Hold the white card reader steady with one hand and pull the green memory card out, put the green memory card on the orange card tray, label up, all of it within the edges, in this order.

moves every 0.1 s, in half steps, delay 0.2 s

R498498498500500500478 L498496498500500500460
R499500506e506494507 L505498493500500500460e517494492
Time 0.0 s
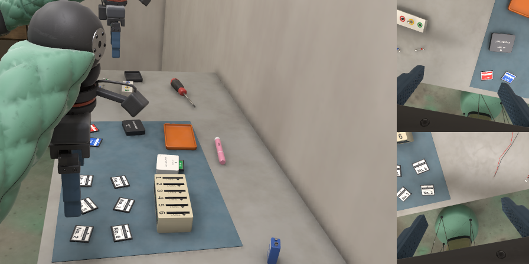C528 R464590369500600500521500402110e426588261 L449590532500600500521500402110e343587575

R500502518502500498500e506478507 L513500485500500500460e521484491
R501506543501502494500e512458518 L529504467500502500460e532468487
R503512569502502489500e520438533 L548510450500502500477e550460477
R507516589504502489500e525422546 L562514439500502500500e564450467
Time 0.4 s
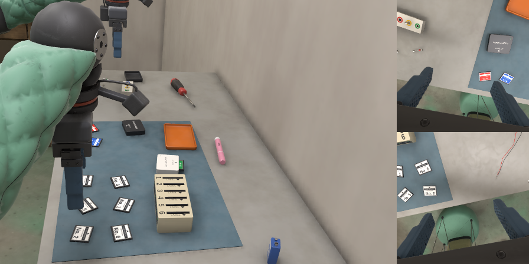C528 R465591372501600500521500402088e427585261 L451591530500600500521500402076e344585575

R510520598503502487500e530438559 L570516435500502500500e569444462
R511522602505502485500e537472574 L571516431e576466454
R511522604505504485500 L570516429500502500500e586492446
R512522600505504485500 L570520429500504500500e587506442
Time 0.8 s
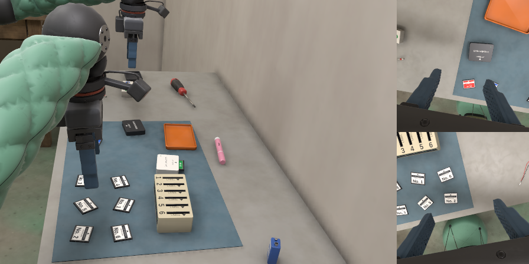C528 R467595390509600501519499402088e431571269 L465594518499600500519500402063e353575570

R512524600504504483500 L568520429e583508440
R512524600504502483500 L566520430500504498500e579510439
R514524601504502481500 L566520428500504500500
R516530601504504481500 L566526428500504500500
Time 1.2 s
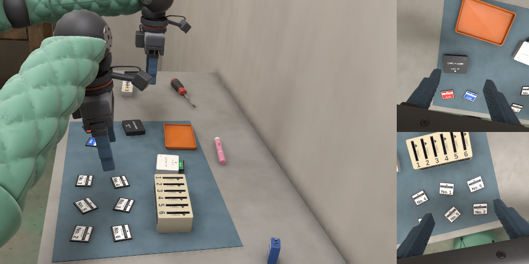C528 R470601412520598503516500401088e438570285 L480599504498600500518500402063e368573560

R520530600504504481500 L565528426500504500500
R524532599505504478500 L565530426500504500500
R525534595505504476500 L562530427500504500500e572512420
R528538590505506474500 L558534428500504500500e565514422
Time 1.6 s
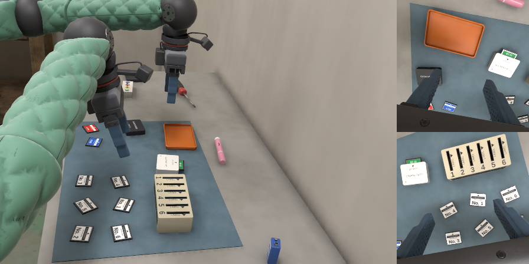C528 R474607433533594504514499401088e444571304 L494605489497600499514500401063e383575548

R532540589504506472500e510520555 L555536426500506500500e564516418
R538542580503506469500e509520584 L545544428500506500500
R545548572503506467500e506528583 L535554429502508500500
R546550557503506467500e503538569 L518564441500508500500e531524454
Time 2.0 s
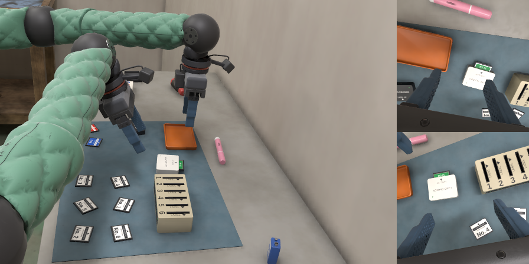C528 R481615451549587505510500401088e447573321 L506613475496600499511500401063e395577533

R545540535503506469500e501526533 L498558455500508500500e521536467
R533532517503504477500e500526527 L484544475500506502500e510542481
R520518508502502483500e500522516 L480530486e506536488
R510510500500502492500e501522512 L487512495e503518493
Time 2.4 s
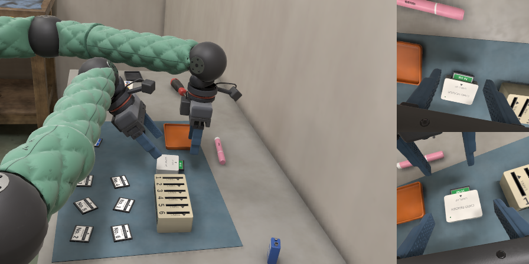C528 R490625462567574504505500400088e448576333 L509626464495600500505500400063e401581525

R503500497 L493502497e508510488
hold
hold
hold
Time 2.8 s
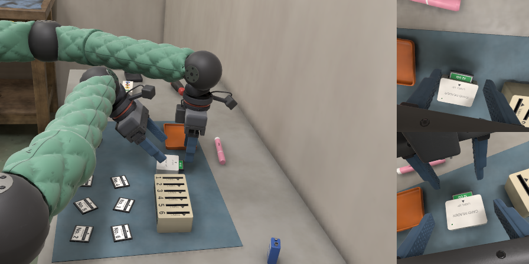C528 R492628463570571503504500400088e448578335 L507629463495600500505500400063e400585526

R500498498
hold
R497496497 L497494497
hold
L497494497
hold
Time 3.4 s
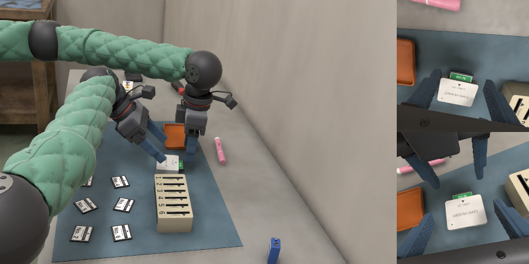C528 R492628462570571503504500400088e448578335 L507629463495600500505500400063e400584526

R500496498 L498496498
L498498498
R498504498 L495504497
R496512499 L491512498500502500500
R498524498502500498500 L491524498
R500530498 L492532500
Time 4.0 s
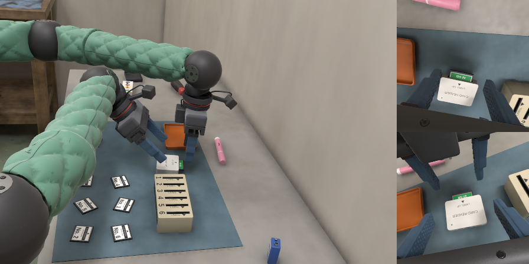C528 R492628462570571503504500400088e448578335 L507629463495600500505500400063e400585526

R500532498 L491534498
R500526498 L493528497
R498518498 L495518497
R499508496 L495508497
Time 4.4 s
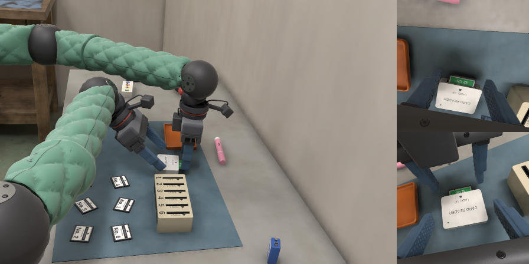C528 R492634462571570503504500400088e448582335 L505636463494600500504500400063e399588528

R497502497 L495502497
hold
hold
hold
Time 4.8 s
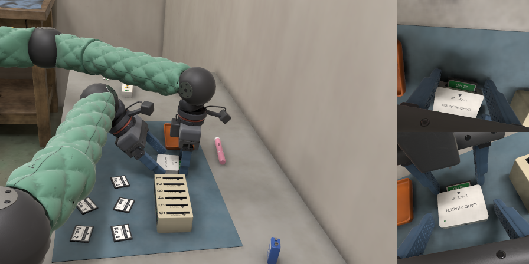C528 R492637462571570503504500400088e448583335 L505639463495600500504500400063e398590528

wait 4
R498496498500502500460 L500496498500500498460
R500496498500502500460 L500496498500500498460
R500496498500500500460 L498498498500500500460
R498496498500498500460 L497498497500500500460
R499496496500500500490 L497498497500500500490
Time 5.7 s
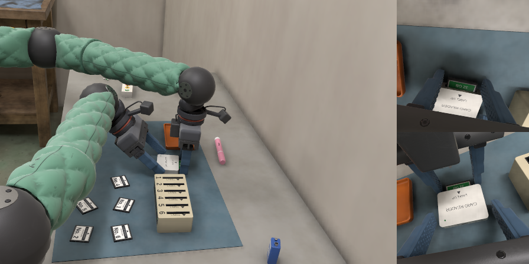C528 R492637462571570503504500400071e448583336 L505639463495600500504500400044e398590528

R500496498500500500490 L498498498502502500490
R500496498500500500490 L500498498502500500490
L502498500500500500500
L508498498
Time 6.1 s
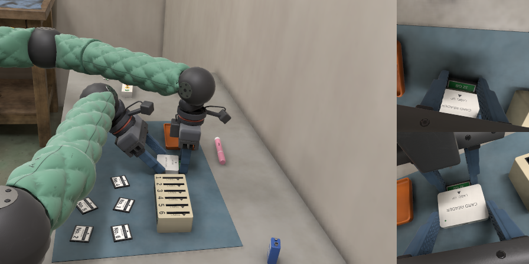C528 R492637462571570503504500400069e448583336 L505639463495600500504500400042e398590528

L514498499
L520496500
L527496500
L529496500
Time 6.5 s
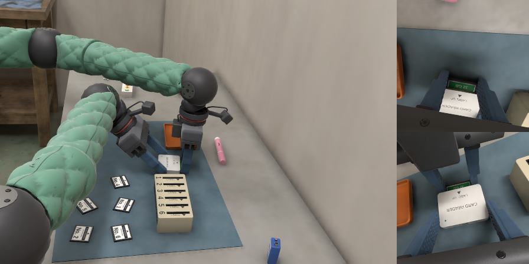C528 R493637462571570503504500400069e448583335 L506639463494600499504500400042e399590527

L520496500e521498467
L512496499
hold
L500496498
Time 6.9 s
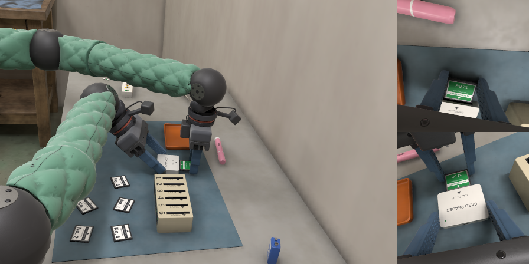C528 R492637462571570503504500400069e448583336 L511639463495600500504500400042e402589523

R498496498
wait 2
R498496498502500500519 L500486498
L499474504
R499496496500500500500 L497458521
